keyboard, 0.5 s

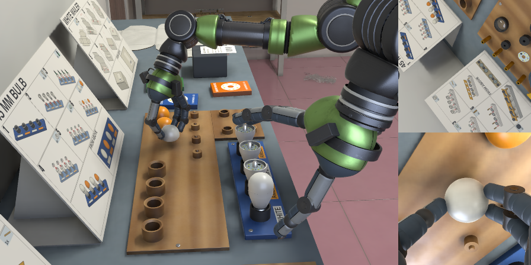R -85 537 1056, 3 100 3, 67 -4 74, 35, tips 0 -25 145, 12 26 147, -12 27 146. L 76 333 534, -63 65 43, 25 69 -68, 126, tips 0 75 145, 12 -74 147, -12 -74 147. Base. Camera 581, -1 46 89, 100 2 0

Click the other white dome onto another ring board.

R> d85 r49 s64 q3 x16 thumb 0 5 -2 index 0 -5 -2 middle 0 -6 -2
